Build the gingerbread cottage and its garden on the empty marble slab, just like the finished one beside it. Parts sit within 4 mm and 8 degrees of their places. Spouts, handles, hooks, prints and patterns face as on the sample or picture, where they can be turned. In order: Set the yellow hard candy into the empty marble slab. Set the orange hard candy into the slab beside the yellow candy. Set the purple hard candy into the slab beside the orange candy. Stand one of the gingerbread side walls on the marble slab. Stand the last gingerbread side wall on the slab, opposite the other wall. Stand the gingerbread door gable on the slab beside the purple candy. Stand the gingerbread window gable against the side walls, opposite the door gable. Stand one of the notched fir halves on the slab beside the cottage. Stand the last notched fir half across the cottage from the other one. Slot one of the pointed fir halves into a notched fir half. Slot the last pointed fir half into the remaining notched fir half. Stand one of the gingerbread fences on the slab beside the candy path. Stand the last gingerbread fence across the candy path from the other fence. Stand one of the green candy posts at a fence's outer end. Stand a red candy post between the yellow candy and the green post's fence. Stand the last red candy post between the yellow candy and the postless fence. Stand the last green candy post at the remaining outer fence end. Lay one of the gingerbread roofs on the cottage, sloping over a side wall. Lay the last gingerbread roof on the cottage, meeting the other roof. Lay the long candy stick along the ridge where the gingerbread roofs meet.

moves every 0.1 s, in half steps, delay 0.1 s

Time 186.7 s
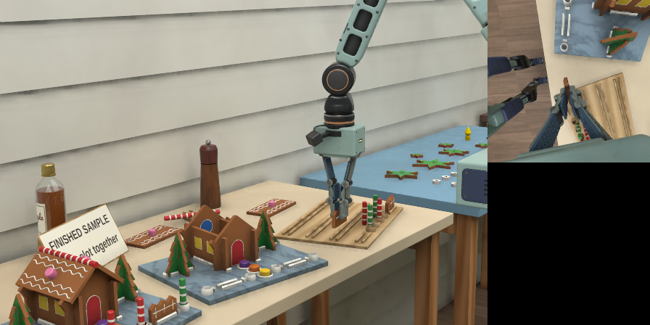C513 R545611639500600500415500553007e586464628

R422498429499514502500
R422496431499514502500
R422496429499514502500
R422498429500512500500
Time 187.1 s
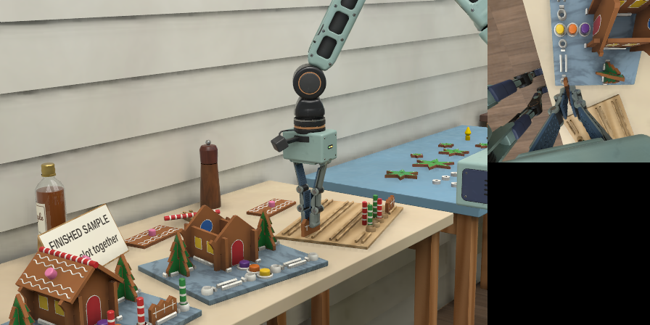C513 R528611624500600501421500562007e576466618

R420498428498512499500
R420498428497514501500
R422496429499514502500
R422496429499514502500e462526449
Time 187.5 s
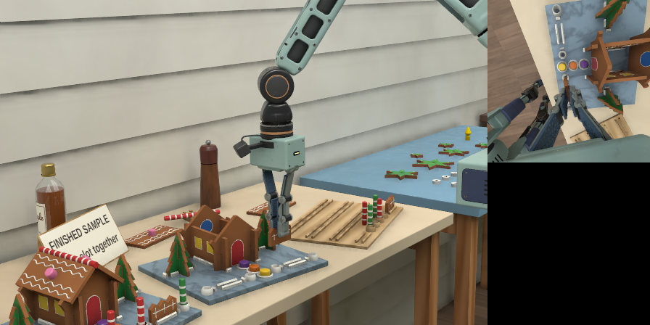C513 R511610608501600500428501570007e566471610

R422498429499514502500e461530451
R423502432499514502500
R428508436500512500500
R447526454500508500500
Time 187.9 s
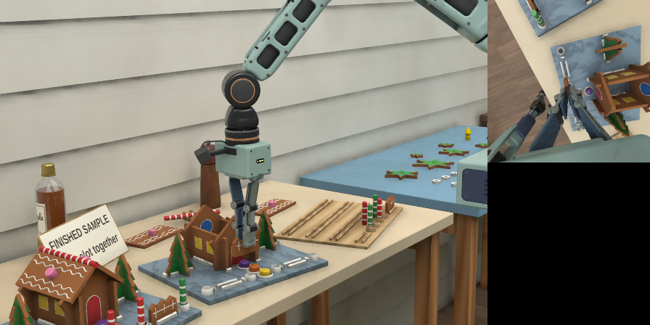C513 R494610593501600500436500577007e558478599

R468540473499506502500
R485536488
R495522496
R500510500
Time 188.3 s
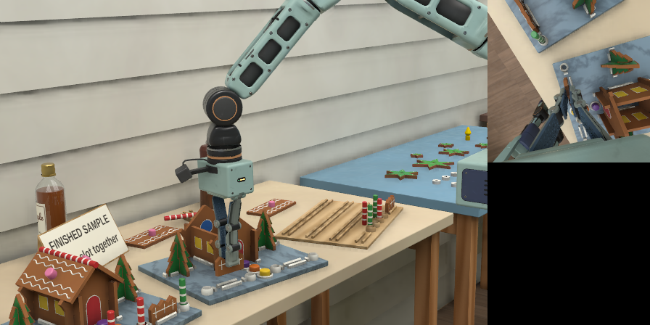C513 R488617588501600500439500579007e551486595

R502504501
R502502501
hold
hold
hold
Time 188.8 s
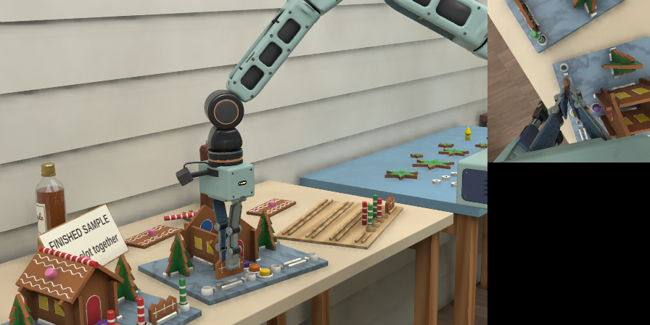C513 R488618588500600500439500579007e551487595

hold
R497508501
R497516501502498501500
R499520502
R500516500500500500500
R499514502
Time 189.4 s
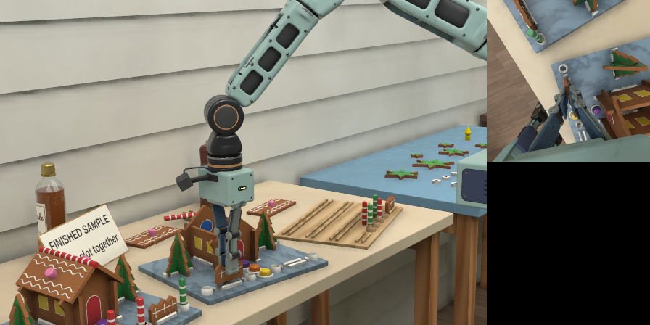C513 R488621588500600501438500578007e549489594

R499516502
R500516500
R500518500
hold
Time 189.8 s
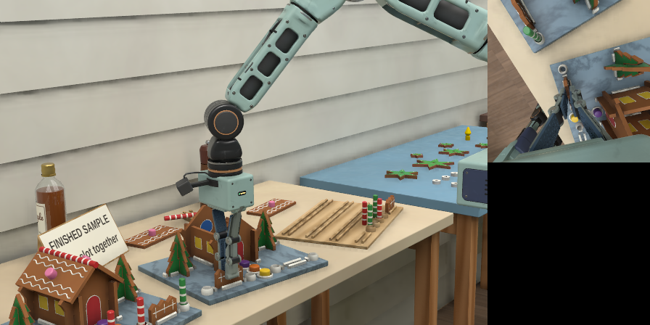C513 R488623588500600500438500579007e548491595

hold
R502506501
R502504501
R502502501
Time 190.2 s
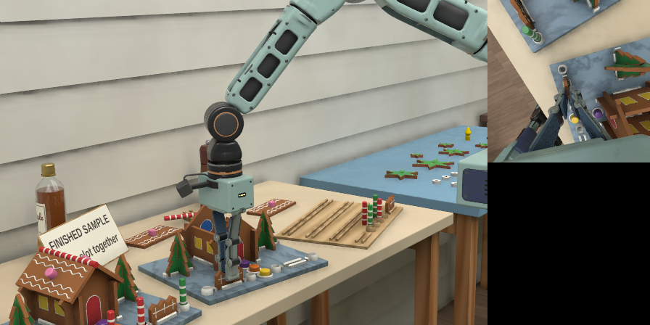C513 R488624588500600500438500579007e548491595

hold
hold
R500502500500500500511
hold
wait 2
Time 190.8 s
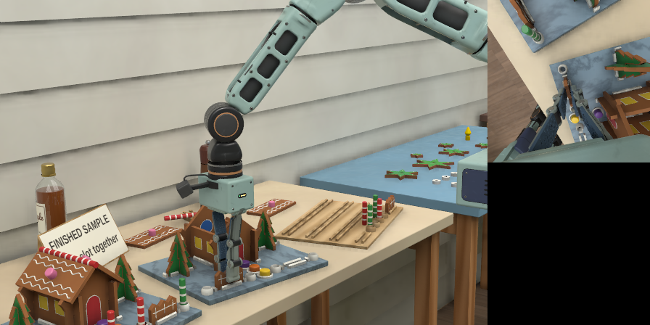C513 R488624588500600500438500579018e548491595

hold
R500500500
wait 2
R500480500500500500504
R503458503
R515436517500498500500
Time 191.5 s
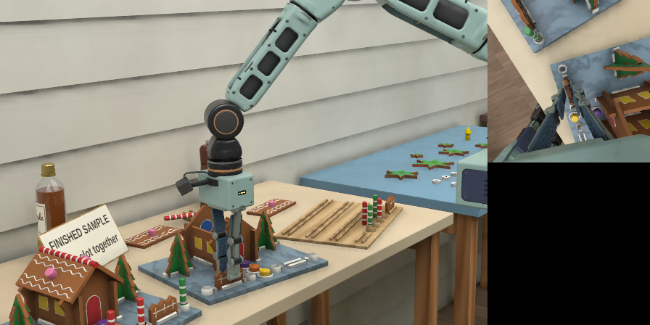C513 R487621588500600500438500579021e549490595

R531430536500496500500
R548446559500494500500
R564472578501492498500
R569488587501490498500
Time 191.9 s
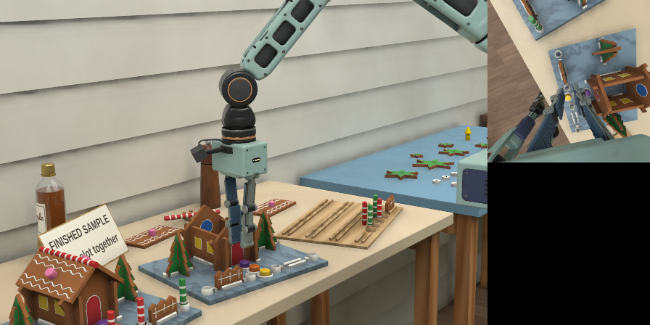C513 R496609597499600500435499576022e557478599

R569494587501490498500
R570496585500490500500
R570496585500490500500
R572494586501490498500
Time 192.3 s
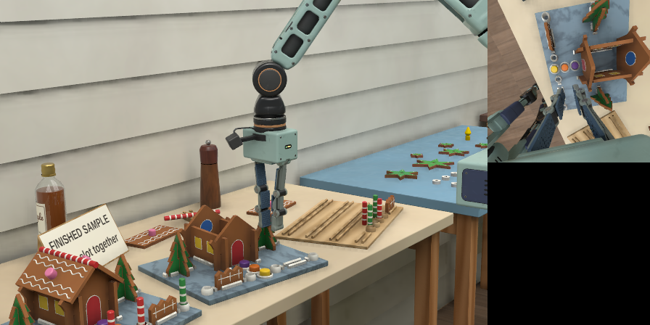C513 R511607616499600500430499571022e567471610

R571494588501492498500
R569496587501492498500
R571496588501490498500
R570496585501490498500
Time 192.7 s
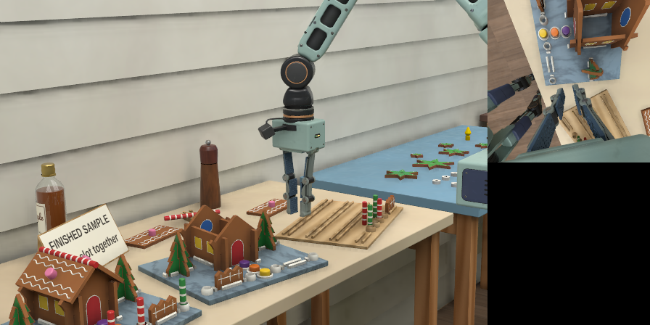C513 R527606635500600500425499566022e577466620

R571496588500490500500
R571496588500492500500
R571494588501492498500
R570494585501490498500
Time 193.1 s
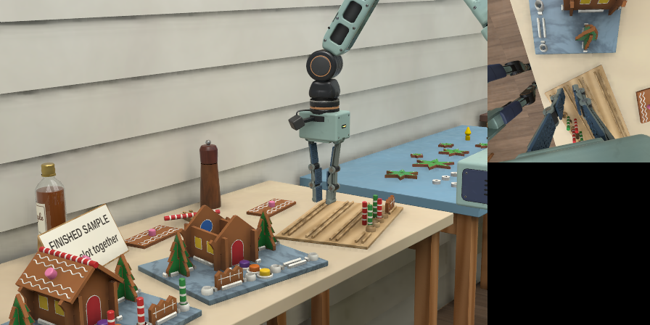C513 R543605654499600500421499561022e588464630

R571494588501490498500
R571496588500492500500
R571496588502492501500
R570494585503490499500
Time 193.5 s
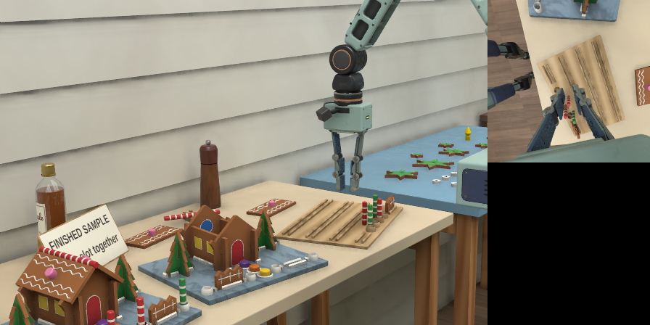C513 R558604673500600500417500555022e599464639

R572494586501490498500
R570496589500490500500
R569496587500492500500
R572496586503492499500
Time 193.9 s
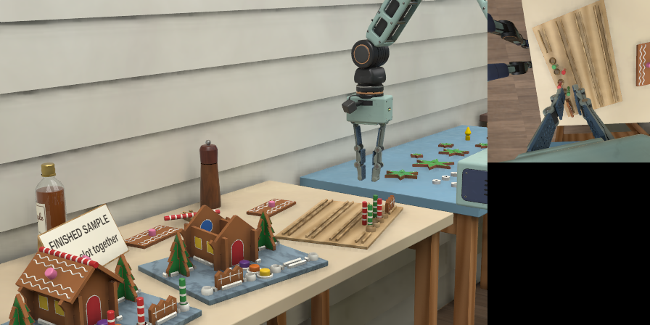C513 R574603692500600500413500549022e610467647

R569502582503490499500e534522528
R552522565e522528532
R535540543500496500500e510534534
R519538522e503526525
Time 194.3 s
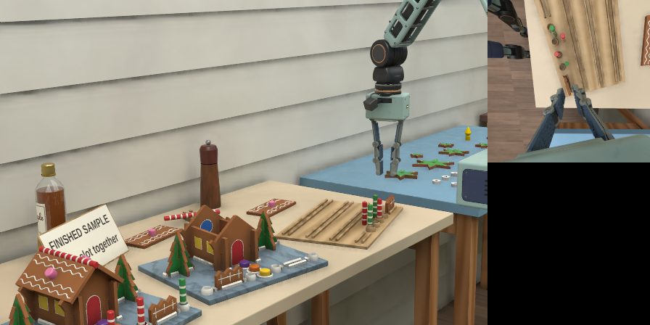C513 R587606707500600500410500544022e618472654

R505524508
R499512502503500499500
R498506499
hold
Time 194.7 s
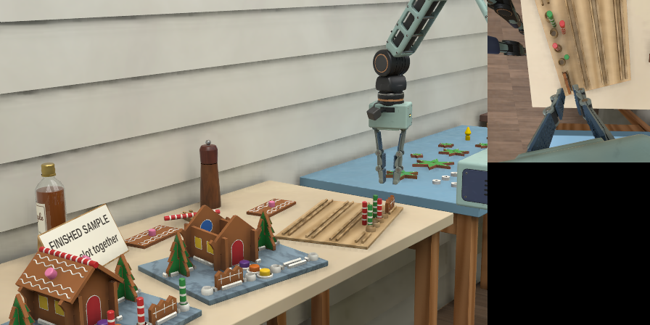C513 R588611709500600500410500543022e618476658

R500500500
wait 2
R501512498
R502526494500502500500
R502538494
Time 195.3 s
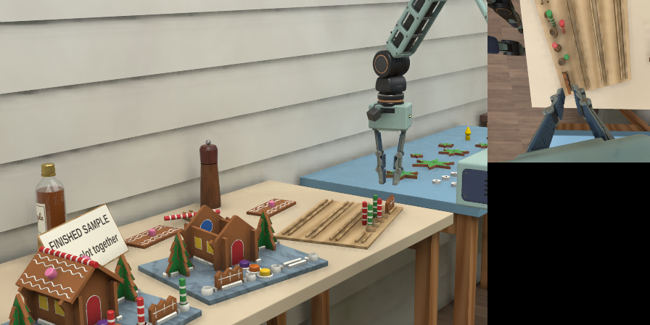C513 R588612709500600500410500543022e618477658

R502546494500502500500
R501546498
R500540500
R500524500
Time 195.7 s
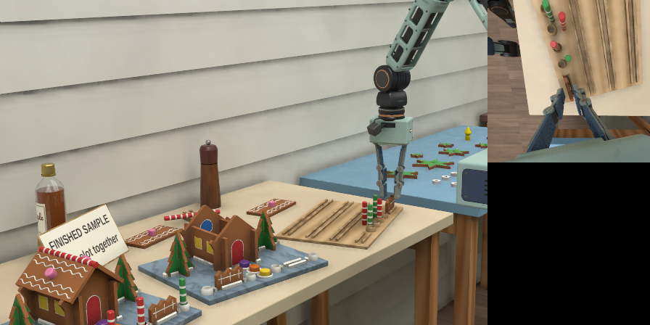C513 R589621708500600500410500544022e616482662

R501514498
hold
hold
hold
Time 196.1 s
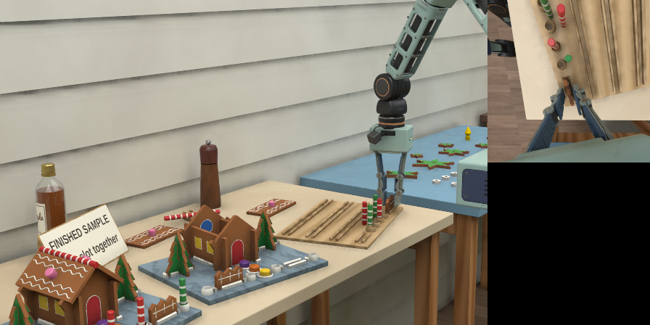C513 R589625708500600500410500544022e615484663

R499500502500500500485
hold
hold
hold
hold
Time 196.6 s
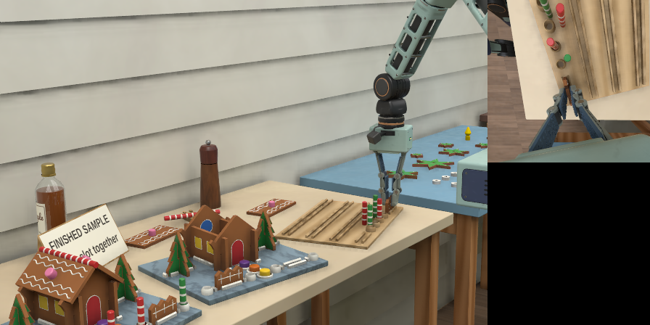C513 R589625708500600500410500544007e615484663

hold
R501500498500500500497
hold
R500500500
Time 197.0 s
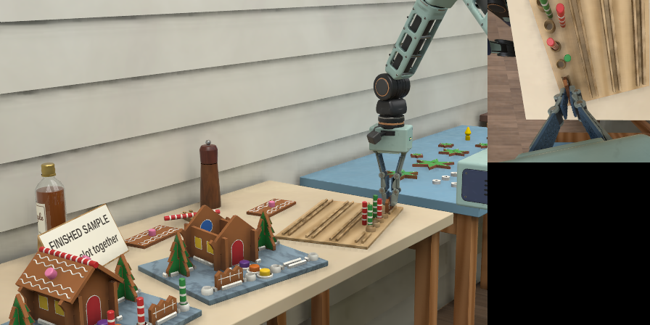C513 R589625708500600500410500544007e615484663

hold
hold
R500480500
R499458497
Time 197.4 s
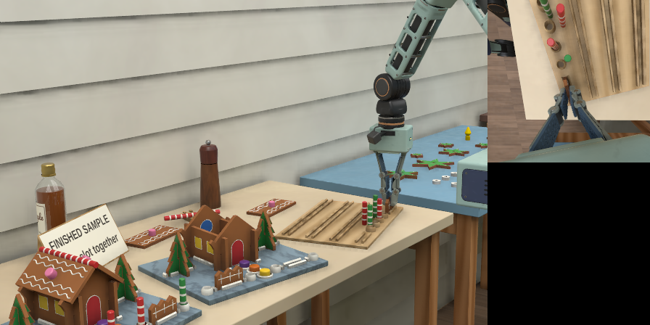C513 R589625708500600500410500544006e615484663

R492430488
R482420474
R466430450500506500500
R447456426498512499500
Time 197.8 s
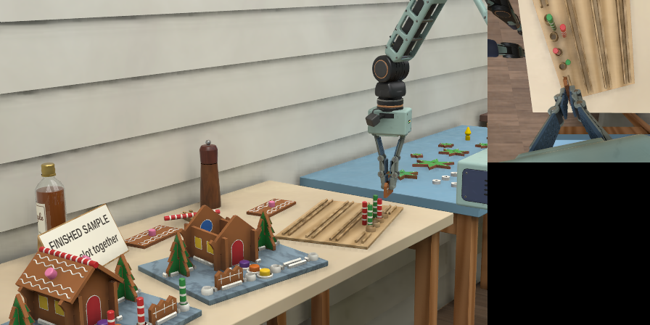C513 R587611706500600501410500544006e617475656

R437480413498514499500
R436498411498512499500
R437504409498512499500
R437506409499512502500
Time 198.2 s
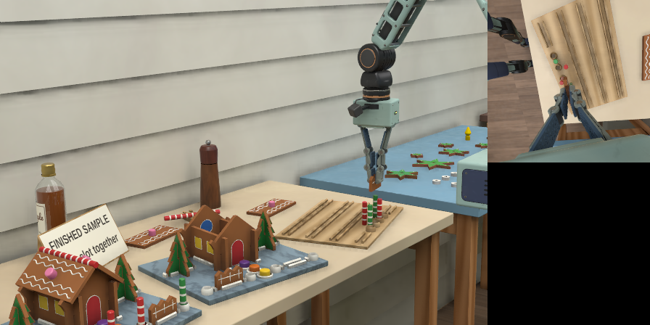C513 R574606688500600501415500552006e609467646

R437506409499512502500
R437506409498512499500
R434504410498512499500
R437504409500512500500
